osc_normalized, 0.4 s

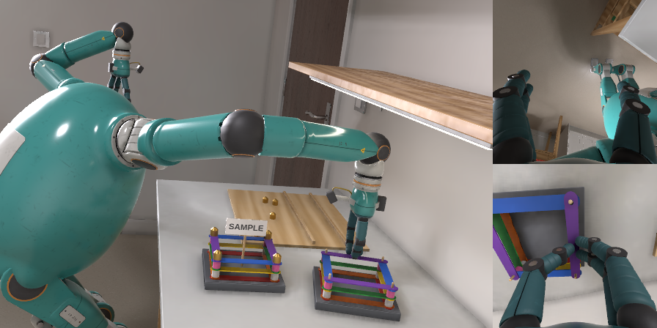R 423 -614 80, -1 0 -100, 65 76 -1, 1, tips 0 -9 145, 12 9 146, -12 9 146. L 264 390 236, 0 -1 -100, 0 -100 1, 126, tips 0 75 145, 12 -74 147, -12 -74 147. Base. Camera -450 -1351 537, 58 78 -25, 82 -57 11

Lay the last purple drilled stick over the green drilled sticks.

[0.000, 0.000, 0.000, 0.000, 0.000, 0.000, 0.62, 0.000, -0.127, 0.032, 0.000, 0.107, 0.023, 0.000, 0.107, 0.023, 0.000, 0.000, 0.000, 0.000, 0.000, 0.000, -1.00, 0.000, 0.000, 0.000, 0.000, 0.000, 0.000, 0.000, 0.000, 0.000, 0.000, 0.000, 0.000]
